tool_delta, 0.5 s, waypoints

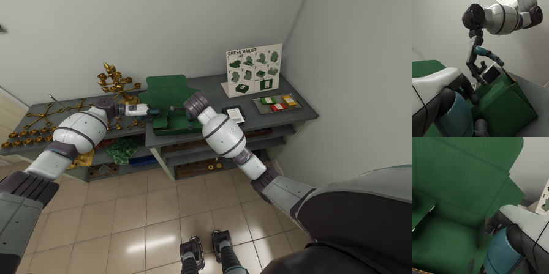R -82 607 534, -14 99 0, 5 1 100, 68, tips 21 -4 153, 21 115 155, 9 54 93. L -297 625 560, 49 83 28, -85 52 -6, 19, tips 24 -31 133, 25 -86 135, 8 -54 93. Base. Camera 694, 0 83 56, 100 0 0

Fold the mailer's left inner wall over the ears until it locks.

R498500510499500500502t500501501i501508499m500500500 L499501502500500500500t500500500i500500501m500500500 B500500500
